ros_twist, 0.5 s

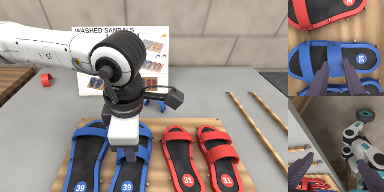R 210 -549 102, 7 61 -79, -99 11 0, 103. L 315 100 89, 0 0 -100, -96 -27 0, 31. Base. Camera 151 22 435, 72 20 -66, 26 -96 0

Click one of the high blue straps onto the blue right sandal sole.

right_twist: {linear: {x: 0.000, y: 0.000, z: 0.000}, angular: {x: 0.00, y: 0.00, z: 0.00}}
right_gripper: {position: 0.103}
left_twist: {linear: {x: 0.000, y: 0.000, z: 0.000}, angular: {x: 0.00, y: 0.01, z: 0.00}}
left_gripper: {position: 0.050}
cmd_vel: {linear: {x: 0.000, y: 0.000}, angular: {z: 0.000}}
